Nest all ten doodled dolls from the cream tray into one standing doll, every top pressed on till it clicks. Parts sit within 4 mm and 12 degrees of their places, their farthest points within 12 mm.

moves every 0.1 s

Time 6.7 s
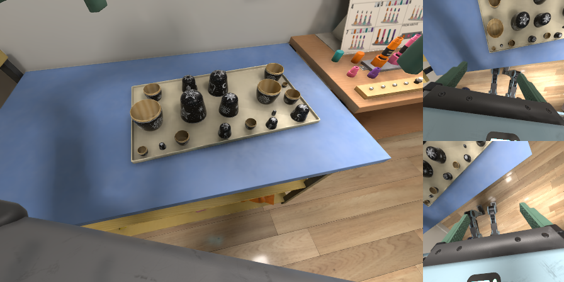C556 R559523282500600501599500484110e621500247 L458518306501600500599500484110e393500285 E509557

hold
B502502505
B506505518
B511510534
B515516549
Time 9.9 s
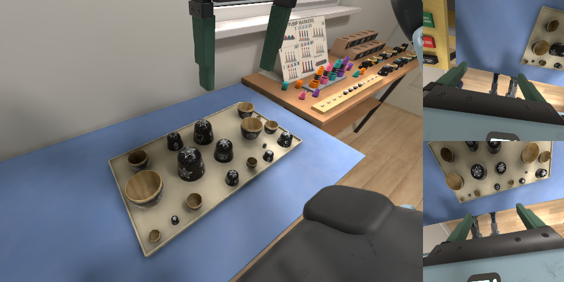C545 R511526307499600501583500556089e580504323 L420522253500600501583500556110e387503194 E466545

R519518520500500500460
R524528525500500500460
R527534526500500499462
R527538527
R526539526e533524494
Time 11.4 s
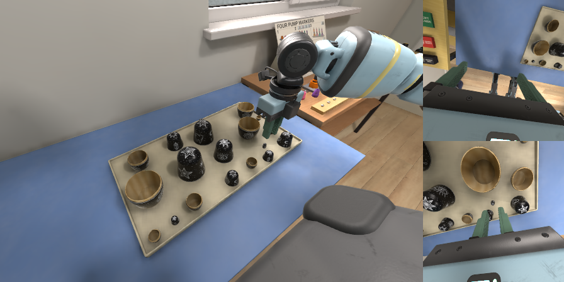C545 R544585341500600500583500556022e617538315 L420522253500600501583500556110e387503194 E466545

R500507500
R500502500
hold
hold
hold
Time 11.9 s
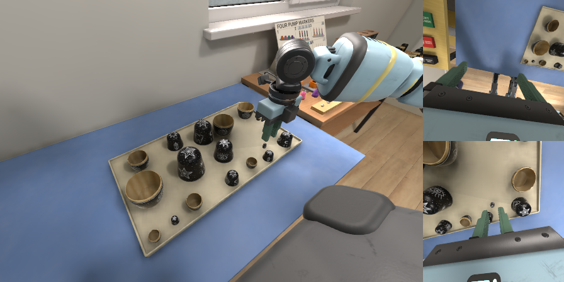C545 R544587341500600501583500556022e617539315 L420522253500600501583500556110e387503194 E466545

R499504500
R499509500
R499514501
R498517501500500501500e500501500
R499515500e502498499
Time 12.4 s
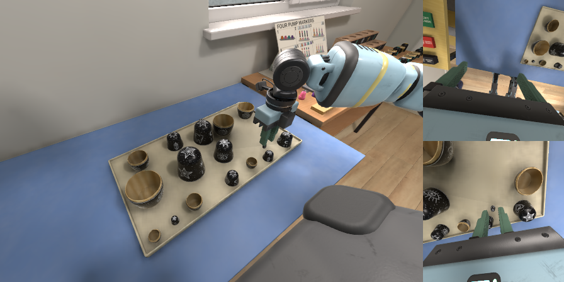C545 R543593341499600500583500556022e617540315 L420522253500600501583500556110e387503194 E466545

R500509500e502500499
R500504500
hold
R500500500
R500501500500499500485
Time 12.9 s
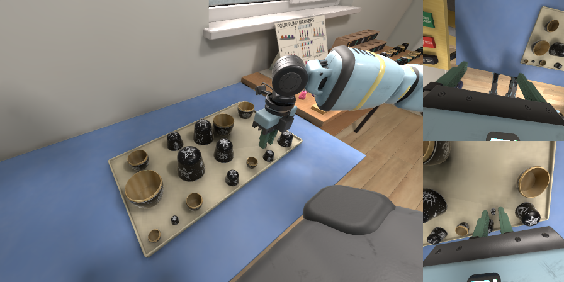C545 R543595341499600501583501556022e617539315 L420521253500600501583500556110e387503194 E466545

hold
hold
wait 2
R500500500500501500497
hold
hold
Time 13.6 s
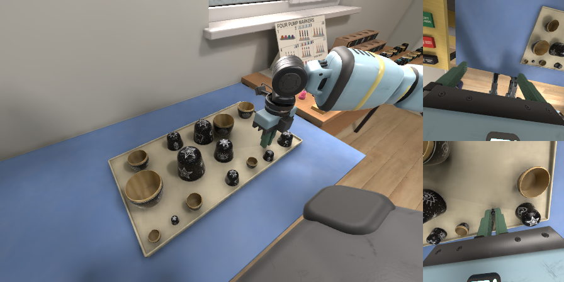C545 R543595341499600501583501556009e617539315 L420521253500600501583500556110e387503194 E466545

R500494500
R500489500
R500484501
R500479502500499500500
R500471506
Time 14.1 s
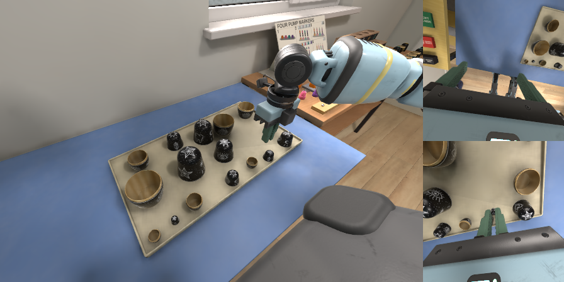C545 R543588342499600501583501556009e617538315 L420521253500600501583500556110e387503194 E466545

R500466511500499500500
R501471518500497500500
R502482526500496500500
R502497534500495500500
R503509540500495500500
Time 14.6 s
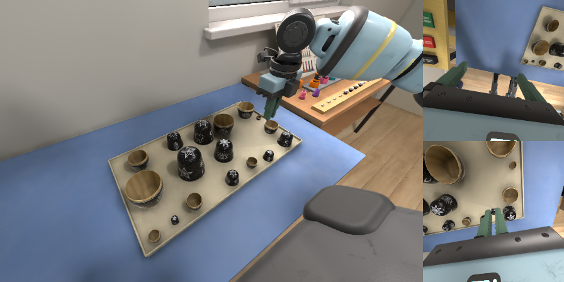C545 R544576354498600501579501561009e613535318 L420521253500600501583500556110e387503194 E466545

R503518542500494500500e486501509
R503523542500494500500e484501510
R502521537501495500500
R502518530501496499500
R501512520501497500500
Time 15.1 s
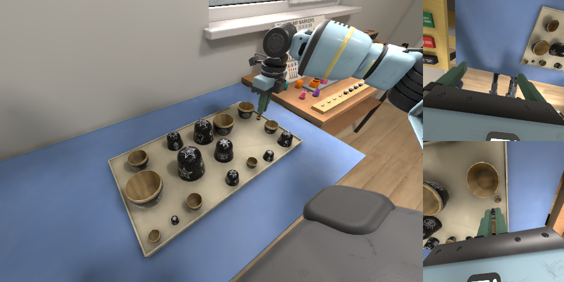C545 R546586375499600500573501569009e604537323 L420522253500600501583500556110e387503194 E466545

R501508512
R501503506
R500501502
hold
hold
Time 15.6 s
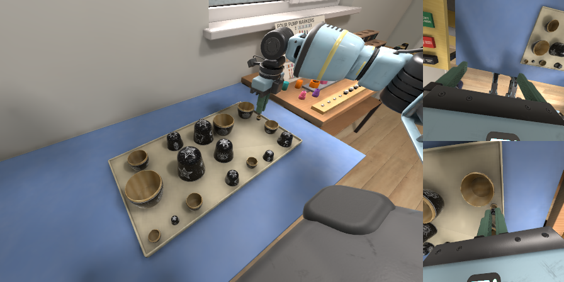C545 R546588378499600501572500570009e603537324 L420522253500600501583500556110e387503194 E466545

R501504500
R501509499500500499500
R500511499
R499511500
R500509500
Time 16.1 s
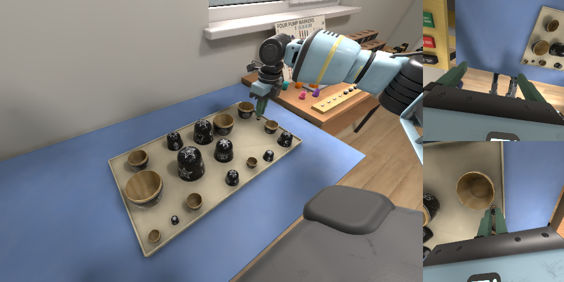C545 R546593378500600501572500570009e603539324 L420522253500600501583500556110e387503194 E466545

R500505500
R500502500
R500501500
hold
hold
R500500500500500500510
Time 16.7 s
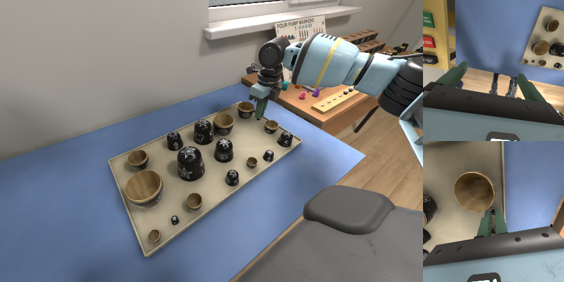C545 R546594378500600501572500570009e603539324 L420522253500600501583500556110e387503194 E466545

hold
hold
hold
R500499500
R500494500
R499487498500500500510
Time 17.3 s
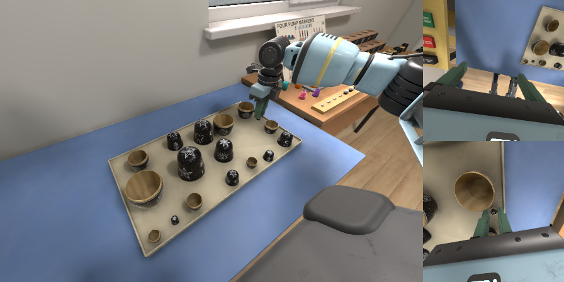C545 R546593378500600501572500570019e603539324 L420522253500600501583500556110e387503194 E466545

R495478492
R489472485
R482474475e499489500
R476479467e500489499
R474485462
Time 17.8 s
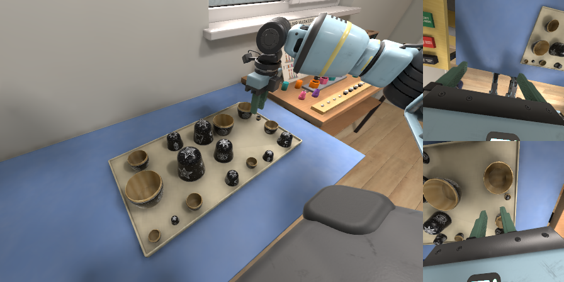C545 R538581367499600501572499570029e603535324 L420522253500600501583500556110e387503194 E466545

R472490459
R471493458
R470496458
R470498458e486496506
R470500458e482495507
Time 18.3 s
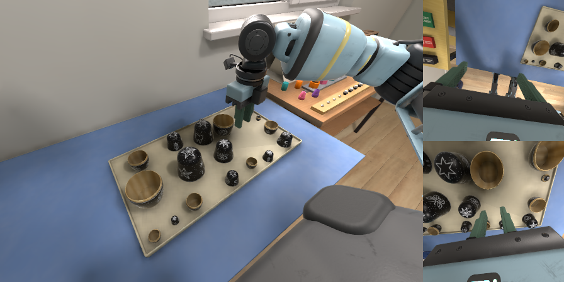C545 R522577344500600501572500570029e597533326 L420522253500600501583500556110e387503194 E466545

R471501458e480493507
R471502458
R470502458
R470503458
R471504458
